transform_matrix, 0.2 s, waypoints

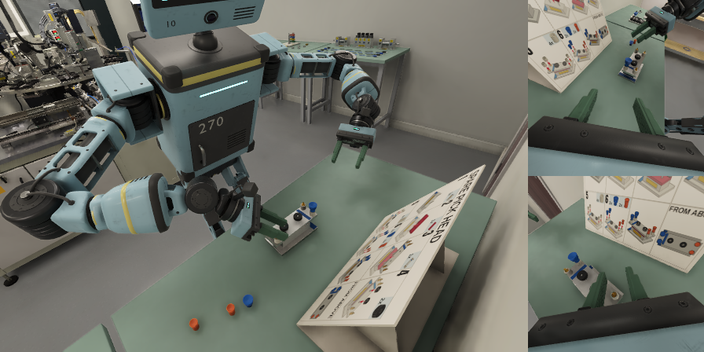R 512 -122 960, 53 60 -59, 75 -66 1, 34. L 465 201 975, 26 -83 -50, -95 -30 0, 64. Base. Camera 815 -382 1424, -64 48 -60, 64 76 -9
right matrix: 0.381 0.755 0.534 0.512 0.454 -0.656 0.603 -0.122 0.805 0.012 -0.593 0.960; gripper: 0.034
left matrix: 0.147 -0.953 0.264 0.465 -0.477 -0.302 -0.826 0.201 0.867 -0.004 -0.499 0.975; gripper: 0.064
base: 0.000 0.000 0.000

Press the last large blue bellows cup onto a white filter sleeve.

right matrix: 0.465 0.672 0.576 0.529 0.426 -0.740 0.521 -0.245 0.777 0.003 -0.630 0.919
left matrix: 0.141 -0.956 0.257 0.465 -0.478 -0.293 -0.828 0.201 0.867 -0.006 -0.498 0.975
base: 0.001 -0.001 0.000
